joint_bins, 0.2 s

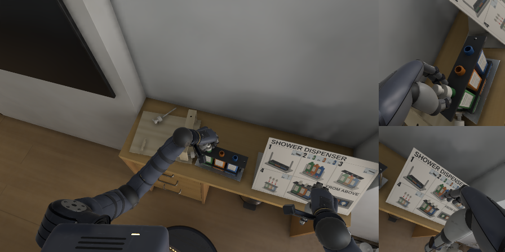R joints 81 92 -86 133 -121 60 -130, 430 -349 1143, 0 0 -100, 100 0 0, 96, tips 15 -12 123, 21 106 124, 4 106 125, -13 107 122, -28 104 102. L joints 22 2 -22 99 -164 81 173, 545 43 994, 0 0 -100, -84 55 0, 24, tips 15 -26 124, 24 -64 125, 6 -65 125, -10 -43 56, -22 -42 51. Torso joints 862. Base. Camera 157 -108 1995, 40 24 -89, 42 -90 -6

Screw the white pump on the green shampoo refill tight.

128 127 128 128 128 129 129 255 128 128 128 128 128 128 128 128 128 128 128 128 128 128 128 127 128 128 128 128 127 128 21 128 128 128 128 128 128 128 128 128 128 128 128 128 128 128 128 128 128 128
